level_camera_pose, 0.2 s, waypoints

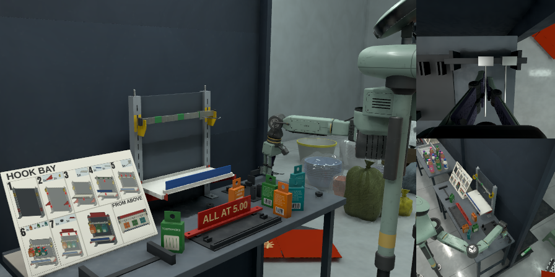R 282 524 1861, -12 98 13, 73 0 68, 3. Base. Camera 575, 0 19 98, 100 0 0
R570631715488598513573500568003 B500500500

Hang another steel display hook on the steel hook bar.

R570622715488598513573500568000
